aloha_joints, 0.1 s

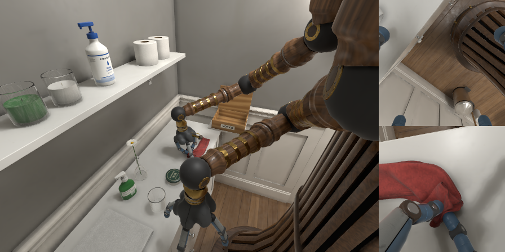R joints 52 49 -105 89 50 -89 7, 568 -243 20, -15 -12 -98, 75 63 -19, 6, tips 0 -10 180, 145 0 159, 0 15 180, -146 0 158. L joints -91 59 134 139 -38 -90 29, 330 217 143, 0 0 -100, 0 -100 0, 195, tips 0 110 179, 110 0 179, 0 -110 179, -110 0 179. Torso joints 603. Base. Camera 212 499 789, 35 -74 -58, -91 -42 -1
[-1.596, 1.029, 2.337, 2.432, -0.665, -1.574, 0.514, 1.00, 0.000, 0.110, 0.179, 0.110, 0.000, 0.179, 0.000, -0.110, 0.179, -0.110, 0.000, 0.179, 0.914, 0.859, -1.839, 1.561, 0.866, -1.555, 0.125, 0.03, 0.000, -0.010, 0.180, 0.145, 0.000, 0.159, 0.000, 0.015, 0.180, -0.146, 0.000, 0.158, 0.603, 0.000, 0.000, 0.000]

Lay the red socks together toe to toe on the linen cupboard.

[-1.598, 1.030, 2.338, 2.433, -0.664, -1.573, 0.514, 1.00, 0.000, 0.110, 0.179, 0.110, 0.000, 0.179, 0.000, -0.110, 0.179, -0.110, 0.000, 0.179, 1.048, 0.861, -1.880, 1.693, 0.827, -1.504, 0.120, 0.00, 0.000, -0.004, 0.180, 0.147, 0.000, 0.158, 0.000, 0.007, 0.179, -0.146, 0.000, 0.157, 0.603, 0.000, 0.000, 0.000]
